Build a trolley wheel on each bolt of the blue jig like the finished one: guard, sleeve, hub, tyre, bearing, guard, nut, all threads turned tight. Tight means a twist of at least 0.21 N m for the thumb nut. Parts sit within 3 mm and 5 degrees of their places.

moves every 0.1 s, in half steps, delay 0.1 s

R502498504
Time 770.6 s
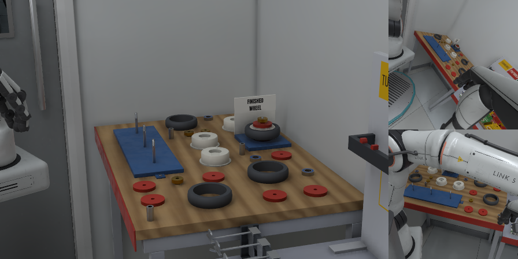C518 R395593529500600500578500563136t521485675i530648677m506649678r482650673l460647646e363524607

Ri499500500m500498500
Ri497500500m500473498r500485502l500497502
Ri494500500m501437479r501441491l502469509
Ri493500499m502422446r502416458l509424494
Rm503444439r503429424l510413454
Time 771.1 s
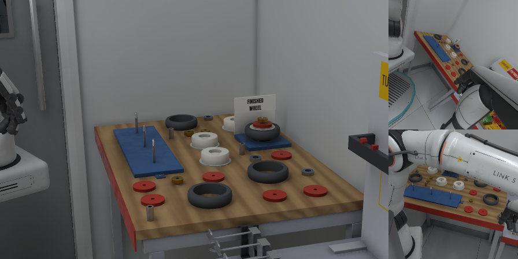C518 R395593529500600500578500563119t521485675i525648677m506601667r483609671l461627653e363524607

Rm502477456r501467433l506445432
Rr501494465l502484452
Rm500498491l500502479
Rm500500494r501500497l501500497
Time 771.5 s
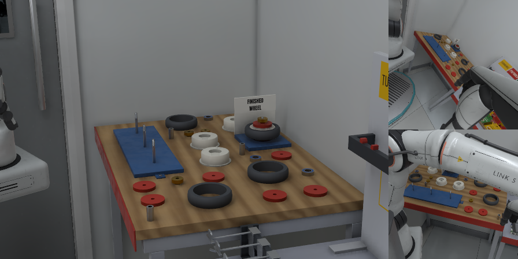C518 R395593529500600500578500563097t521484675i522643678m509562611r485557596l469554591e363524607

Rm500500495r501500498l501500497 B499499495
Rl501500497 B497496483
Rl501501498 B494493468
Rl500501498 B492490453
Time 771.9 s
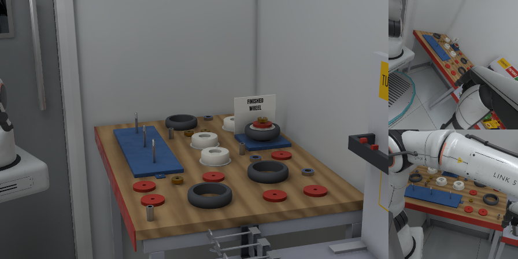C518 R392593527500600500580500560097t521484675i522643678m509562606r486557594l470554586e362524605

R498500501 B490488442
B488487435
B487486432
B487486432
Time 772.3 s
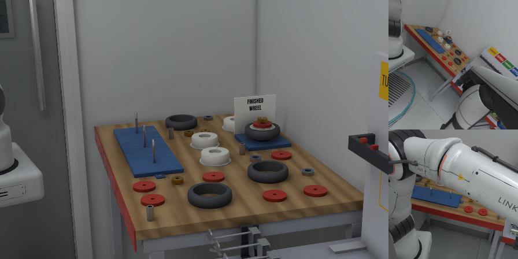C518 R371593513500600500589500545097t521484675i522643678m509562606r486557594l469555585e358524597

B489487438
B491490447
B493492460
B495495476
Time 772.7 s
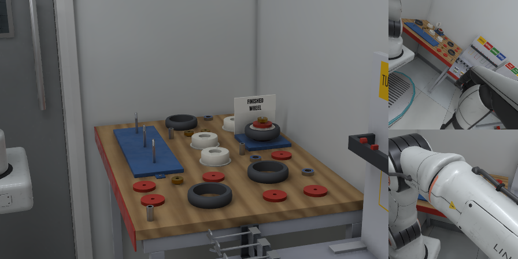C518 R350593504500600500596500529097t521484675i522643678m509562605r486557594l469555585e350524588

hold
hold
hold
hold
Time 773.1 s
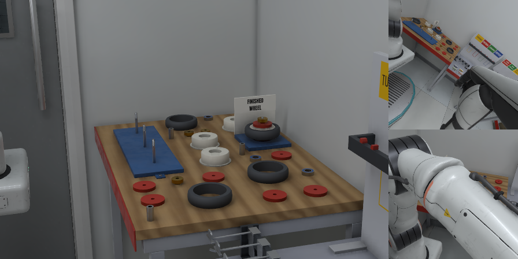C518 R346593503500600500597500526097t521484675i522643678m509562605r486557594l469555585e348524586

hold
R501500502
R502510504e500512500
R503526503e500528500
R503542503e500540500
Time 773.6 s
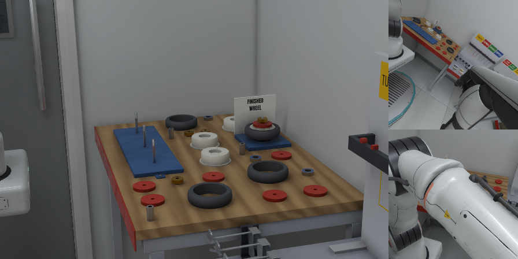C518 R346595503500600500597500526097t521484675i522643678m509562605r486557594l469555585e348525587

R503550501e499542498
R501546502e500542500
R502542504e500542500
R502540504e500542500
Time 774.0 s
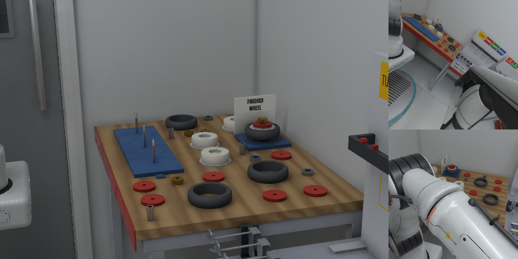C518 R346606503500600500597500526097t521484675i522643678m509562605r486557594l469555585e348534586

R502538504e500542500
R501526502e500540500
Re500522500
hold
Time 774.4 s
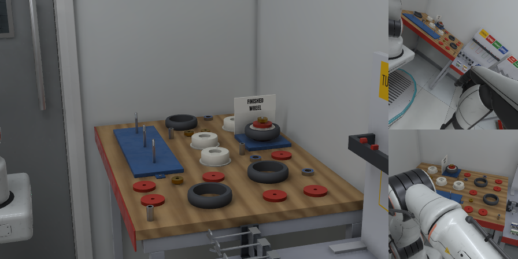C518 R346613503500600500597500526097t521484675i522643678m509562605r486557594l469555585e348543587

hold
hold
R503500503
R508500503t500503501i499499500
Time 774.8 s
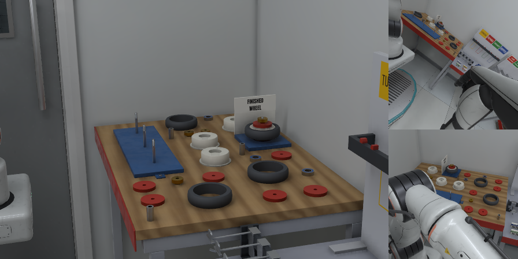C518 R346613503500600500597500526097t521484675i522643678m509562605r486557594l469555585e348544587

R526500506501502497500t500509501i499493500
R548500512502506495500t500511501i500491500
R577500518503510492500t500511500i500492499
R599500524505512491500t500512500i500492499
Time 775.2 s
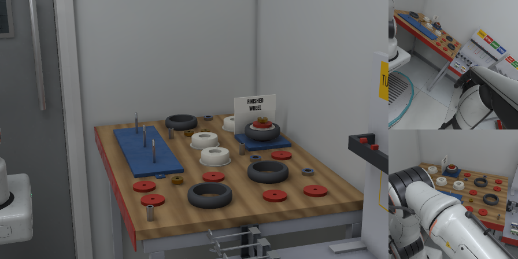C518 R354613504503600501597497523082t522494677i521634679m509562605r486557594l469555585e350543588

R607502529504512490500t500513500i500489500
R607502534504512490500t500513500i500488500
R606502536504512490500t500512500i500488500
R606502541505512487500t500511500i500496500
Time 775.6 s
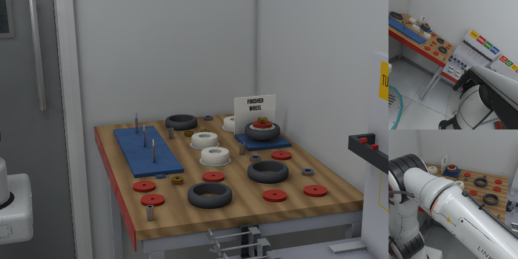C518 R377614511509600505599491514060t522510676i521621678m509562605r486557594l469555585e355540597

R604502541505514487500t500504500i500495500
R604502541505514487500t500503500
R603500544504512488500t500503500i500494500l501500499
R602500547504512488500t500518498i501482498m500500496r500501497l501501497
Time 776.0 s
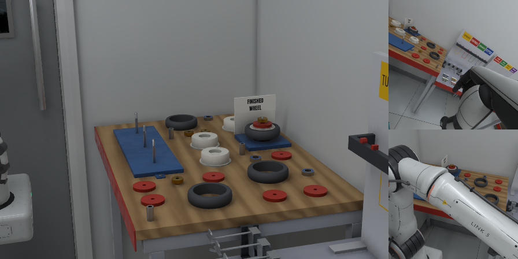C518 R399614520517598508598483504050t522517677i521614678m509562605r486557594l469555585e359538607

R602500548505514485500t500503500i500497500m501500500r500501500l501500500
R600502547505514485500t500497500i500505500m500500501r500500501l500500501
R601502549505514487500
R599500550505512487500
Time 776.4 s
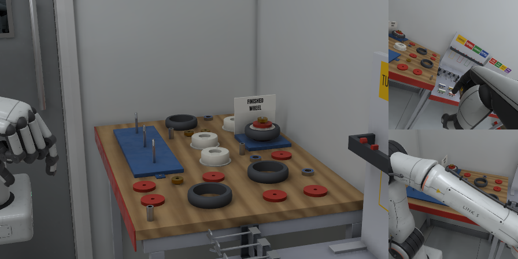C518 R422615530525596509597475494044t522521676i521611678m509562605r486557594l470556585e359537618

R598500553505512485500
R598500553505514485500
R597500555505514485500
R595498558507514486500
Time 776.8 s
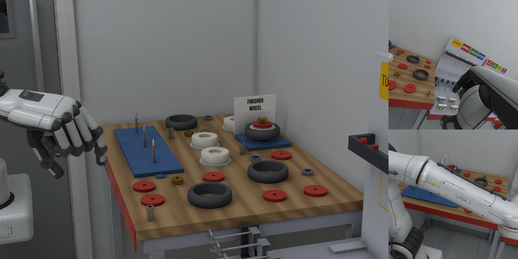C518 R444615541534593511593468484048t522519676i522614678m509562605r486557594l470556585e357537626

R594498559507514486500
R594496560505516487500
R591496564505516487500
R589496567505516487500
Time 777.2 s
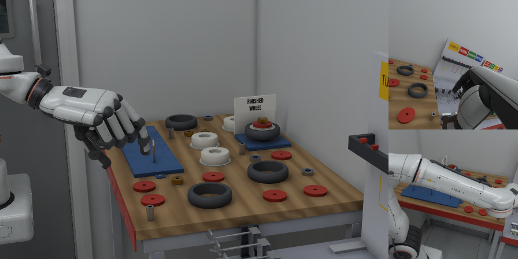C518 R464615554542590512588462472048t522519676i522614678m509562605r486557594l470556585e352538630

R587498570507516486500
R586496572508516488500
R581502575508518492500
R579510580507520497500
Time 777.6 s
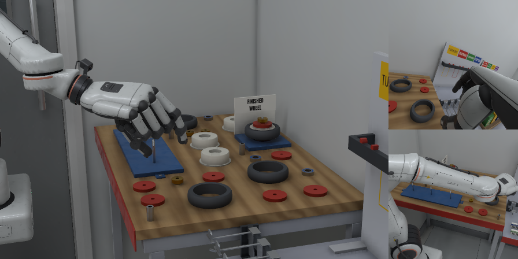C518 R484614569550586511581458460048t522519676i522614678m509562605r486557594l470556585e347538629

R572522585509520501500
R563528584511520506500
R547530571509516511500
R536528561507512512500
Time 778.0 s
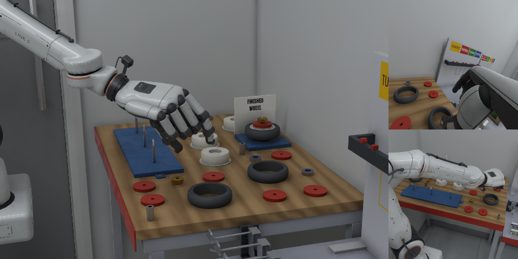C518 R498620586549587510575464445048t522519676i522614678m509562605r486557594l470556585e349538622

R529532555510512513500
R535542563512514519500
R541554574513516525500
R544562579514516529500
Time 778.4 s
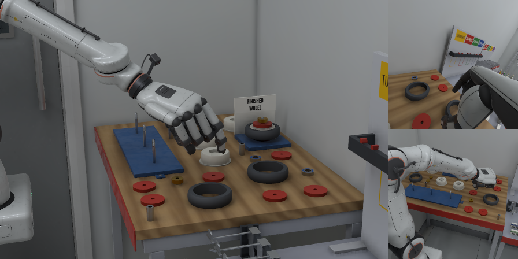C518 R505629600538592512573479435048t522519676i522614678m509562605r486557594l470556585e358537619

R538560575513514527500
R525546559511510521500
R512530540508506514500
R503512518505502507500
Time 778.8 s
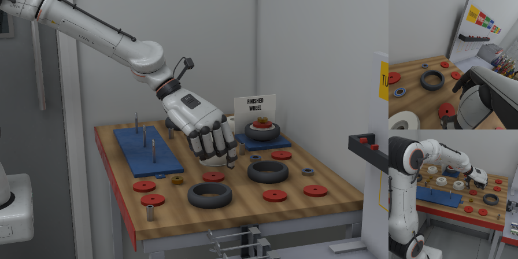C518 R511641615522596517568498426048t522519676i522614678m509562605r486557594l470556585e377539619

hold
R499498498
R499498498
hold
hold
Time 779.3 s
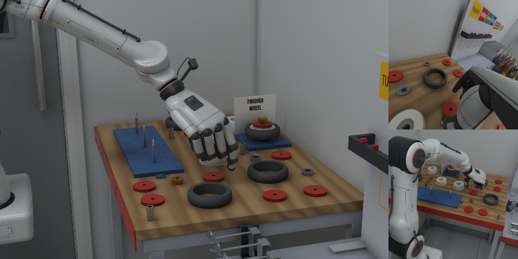C518 R512642616520596519568500426048t522519676i522614678m509562605r486557594l470556585e379539620

R497496499
R497496497
hold
hold
hold
